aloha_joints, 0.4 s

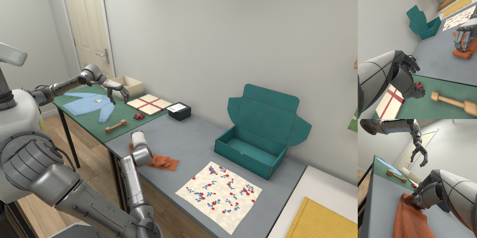R joints 27 37 -57 124 29 -22 14, 500 67 40, 24 63 -74, 27 69 67, 0, tips 17 42 135, 24 57 136, 4 53 135, -11 55 132. L joints 16 68 -1 133 74 -68 12, 543 324 173, 14 -11 -98, -78 60 -18, 56, tips 13 -14 134, 24 -86 135, 7 -87 135, -11 -87 132. Torso joints 648. Base. Camera 131 -784 724, 53 68 -51, 79 -61 1
[0.279, 1.191, -0.022, 2.329, 1.300, -1.193, 0.216, 0.54, 0.013, -0.014, 0.134, 0.024, -0.086, 0.135, 0.007, -0.087, 0.135, -0.011, -0.087, 0.132, 0.478, 0.646, -1.003, 2.161, 0.502, -0.389, 0.252, 0.00, 0.017, 0.042, 0.135, 0.024, 0.057, 0.136, 0.004, 0.053, 0.135, -0.011, 0.055, 0.132, 0.648, 0.000, 0.000, 0.000]

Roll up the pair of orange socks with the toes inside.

[0.279, 1.191, -0.022, 2.329, 1.300, -1.193, 0.216, 0.54, 0.013, -0.014, 0.134, 0.025, -0.087, 0.135, 0.006, -0.088, 0.135, -0.011, -0.088, 0.132, 0.485, 0.691, -0.978, 2.229, 0.515, -0.421, 0.283, 0.52, 0.013, 0.016, 0.134, 0.024, 0.085, 0.135, 0.007, 0.084, 0.135, -0.011, 0.082, 0.131, 0.648, 0.000, 0.000, 0.000]
